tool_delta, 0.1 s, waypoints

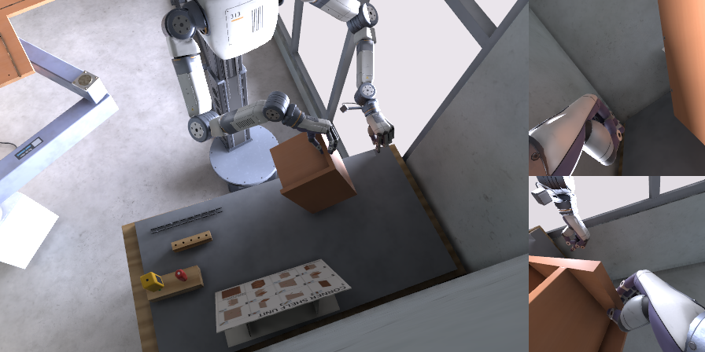R 203 1017 580, 35 75 -56, 94 -31 18, 10, tips 16 33 124, 20 58 125, 5 58 125, -12 58 121, -28 55 109. L 440 1197 678, 20 77 -61, -24 64 73, 0, tips 21 -44 80, 18 -45 124, 6 -44 74, -10 -40 66, -23 -38 59. Base. Camera 1412, 0 90 43, 100 0 0

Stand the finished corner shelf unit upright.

R530572529520497484490t504545474i499477489m500487494r501494497l500500500 L500500501500500500500t500499500i500499500m500500500r500500501l500500500 B500500500
